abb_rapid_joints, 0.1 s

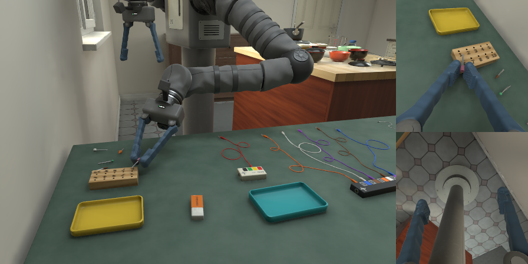R joints 109 -11 -96 102 -100 91 -148, 290 178 211, 0 0 -100, 78 -62 0, 124. L joints -37 49 14 127 17 -78 -74, 392 576 34, 60 56 -57, 73 -67 11, 6. Camera 486 1138 336, -36 -85 -39, -92 39 1
T_ROB_R: MoveAbsJ [109.2,-11.4,-96.5,101.8,-100.3,91.2,-148.3], vmax, fine, tool0;
T_ROB_R: g_MoveTo 124.0;
T_ROB_L: MoveAbsJ [-37.4,49.5,14.0,126.8,16.7,-78.1,-74.5], vmax, fine, tool0;
T_ROB_L: g_MoveTo 6.0;

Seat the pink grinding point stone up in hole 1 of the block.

T_ROB_L: MoveAbsJ [-35.3,50.9,24.0,124.8,42.7,-80.2,-70.3], vmax, fine, tool0;
T_ROB_L: g_MoveTo 4.2;
